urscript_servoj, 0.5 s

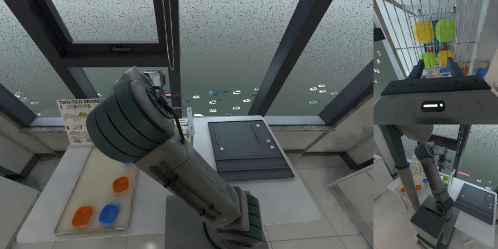R joints -76 35 -63 103 -145 -64 89, 479 239 286, 0 1 -100, -100 -2 0, 62. Torso joints 532. Base. Camera 2 146 791, 66 -4 -75, -6 -100 0
servoj([-1.3205, 0.6052, -1.1065, 1.8037, -2.5339, -1.1156, 1.5550])
rq_move(112)
set_torso([0.532])
set_base([0.000, 0.000, 0.0000])

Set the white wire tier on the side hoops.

servoj([-1.3171, 0.6108, -1.1040, 1.8026, -2.5329, -1.1155, 1.5538])
rq_move(89)
